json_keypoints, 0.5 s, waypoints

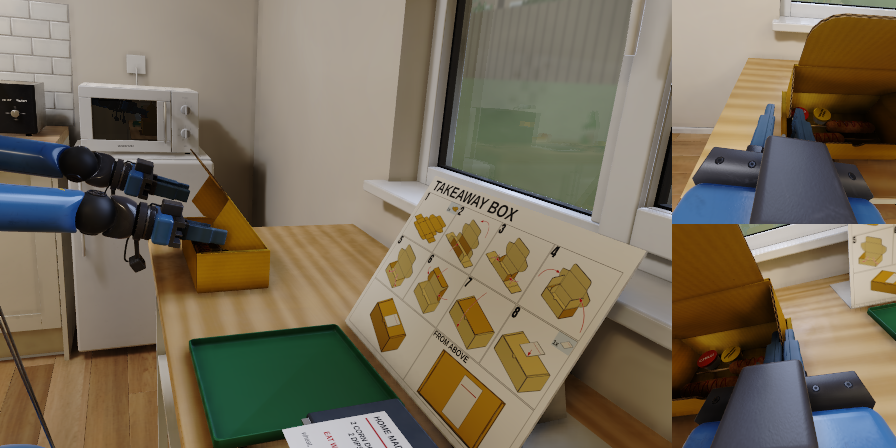R 541 -99 111, 97 0 -23, 0 -100 -1, 6. L 501 157 139, 96 -3 -28, -7 -99 -12, 27. Base. Camera 373 -1097 417, 37 89 -26, 93 -36 7
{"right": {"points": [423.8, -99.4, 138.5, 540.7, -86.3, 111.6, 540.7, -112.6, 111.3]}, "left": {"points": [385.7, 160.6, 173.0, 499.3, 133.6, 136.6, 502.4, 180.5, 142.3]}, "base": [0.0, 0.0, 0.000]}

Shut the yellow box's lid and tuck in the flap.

{"right": {"points": [424.8, -99.5, 138.4, 541.6, -89.2, 110.7, 541.5, -109.4, 110.5]}, "left": {"points": [391.1, 186.4, 206.5, 497.3, 152.3, 155.7, 507.6, 199.2, 170.8]}, "base": [0.0, 0.1, 0.000]}
